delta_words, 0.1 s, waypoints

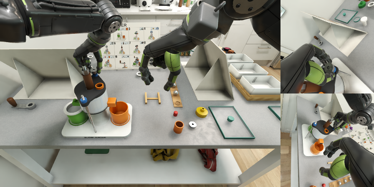R 44 208 278, 0 100 0, -82 0 58, 35, tips 15 22 125, 24 72 126, 7 72 125, -10 40 66, -22 39 60. L -186 293 474, 0 100 -1, 96 0 -30, 23, tips 16 -26 124, 24 -65 126, 6 -65 125, -10 -42 60, -22 -40 54. Base. Head 0 41. Camera 1337, 0 66 75, 100 0 0

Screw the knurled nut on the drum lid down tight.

R right 0 cw 1 open 1t500500500i500500500m500500500r500499499l500501499 L right 0 cw 28 close 15t500494499i500505499m500502499r500500500l500499499 B500501500 E495504
